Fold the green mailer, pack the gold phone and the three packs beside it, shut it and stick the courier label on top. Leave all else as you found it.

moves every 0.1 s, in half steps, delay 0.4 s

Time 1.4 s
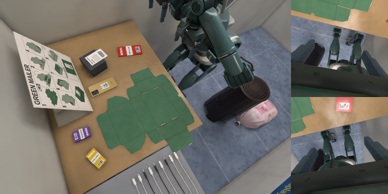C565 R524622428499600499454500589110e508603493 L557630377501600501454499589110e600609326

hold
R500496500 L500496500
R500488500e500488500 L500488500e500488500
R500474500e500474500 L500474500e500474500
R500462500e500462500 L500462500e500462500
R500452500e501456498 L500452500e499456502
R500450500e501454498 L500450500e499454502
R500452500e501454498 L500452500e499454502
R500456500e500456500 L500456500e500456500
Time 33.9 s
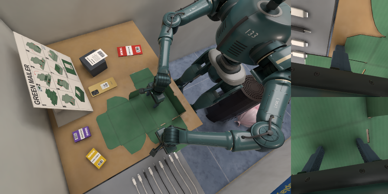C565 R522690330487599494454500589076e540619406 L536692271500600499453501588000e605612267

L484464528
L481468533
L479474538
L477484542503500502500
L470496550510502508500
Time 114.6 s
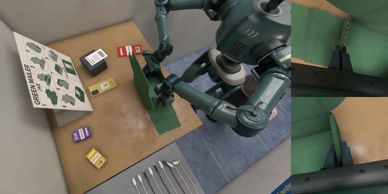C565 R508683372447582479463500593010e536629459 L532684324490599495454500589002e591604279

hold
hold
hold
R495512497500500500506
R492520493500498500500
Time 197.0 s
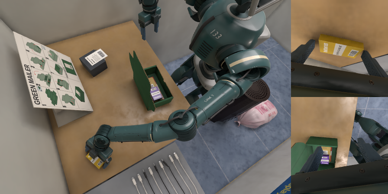C565 R517638407510599489574500568081e523607484 L453691252469587461578500437101e539614277

L500500500500500500490
L500500500500500500490
L500500500500500500490
L500500500
hold
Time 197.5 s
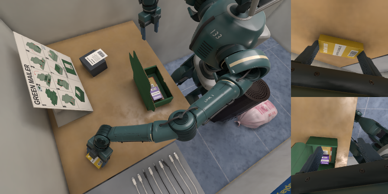C565 R517638407510599489574500568081e523607484 L453691252468587461578500437088e540613277

hold
R486500517 L500472500
R468500537 L500440500
R454500554 L502412501
R445500561 L505402503
R442500564 L526406507e534434468
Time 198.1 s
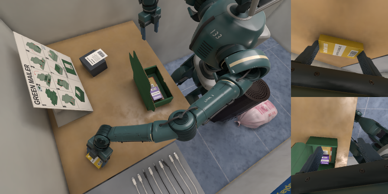C565 R517638407510599489574500568081e523607484 L453690252469587461578500437088e540613277

R443502565 L552420518
R449500559 L578446528
R456500551 L592472536
R464500540 L600490538
R472500530 L600494538
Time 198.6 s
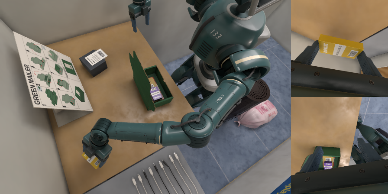C565 R503638422511599488574500568081e530608492 L457667253468586461578500437088e545600271

R484500516 L593494534
R494500506 L579496530
L564498524
L549500518
L528500511
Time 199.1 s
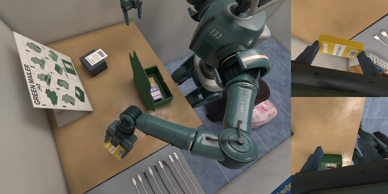C565 R493638434511599488574500568081e533608495 L484660264468586461578501437088e568593256

hold
hold
hold
hold
hold
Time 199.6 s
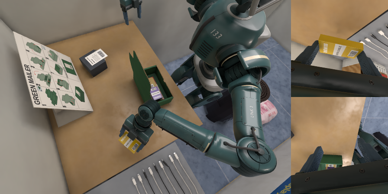C565 R493638434510599489574500568081e533608495 L495659268468587461578500437088e575594252

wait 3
B497499505
B489498518
L503500499 B478496536
B469494551
B464492559
B464492560
